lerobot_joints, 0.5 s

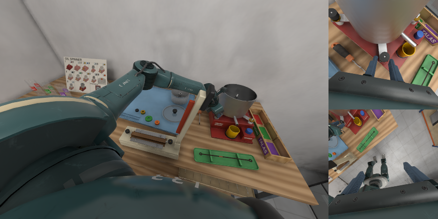R joints 157 35 -121 90 -39 105 -134, 369 -192 1387, 0 0 -100, 0 -100 0, 110. L joints 87 26 -110 70 -94 38 15, 646 106 962, 44 -29 -85, -56 -83 0, 31. Torso joints 489. Base. Head 39 43. Camera 93 53 1422, 57 47 -68, 63 -77 0
{"right_j1.pos": 156.9, "right_j2.pos": 34.7, "right_j3.pos": -120.9, "right_j4.pos": 89.5, "right_j5.pos": -38.7, "right_j6.pos": 104.7, "right_j7.pos": -133.7, "right_grip.pos": 100, "left_j1.pos": 87.2, "left_j2.pos": 25.7, "left_j3.pos": -110.1, "left_j4.pos": 70.0, "left_j5.pos": -93.8, "left_j6.pos": 37.7, "left_j7.pos": 15.5, "left_grip.pos": 29, "t1.pos": 488.9, "forward.pos": 0.0, "left.pos": 0.0, "turn_left.pos": 0.0, "pan.pos": 39.4, "tilt.pos": 42.8}

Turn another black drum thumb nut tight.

{"right_j1.pos": 157.0, "right_j2.pos": 34.6, "right_j3.pos": -120.9, "right_j4.pos": 89.5, "right_j5.pos": -38.6, "right_j6.pos": 104.7, "right_j7.pos": -133.6, "right_grip.pos": 100, "left_j1.pos": 85.2, "left_j2.pos": 21.0, "left_j3.pos": -107.5, "left_j4.pos": 60.8, "left_j5.pos": -89.7, "left_j6.pos": 39.3, "left_j7.pos": 8.9, "left_grip.pos": 29, "t1.pos": 488.9, "forward.pos": 0.0, "left.pos": 0.2, "turn_left.pos": 0.0, "pan.pos": 39.4, "tilt.pos": 42.8}
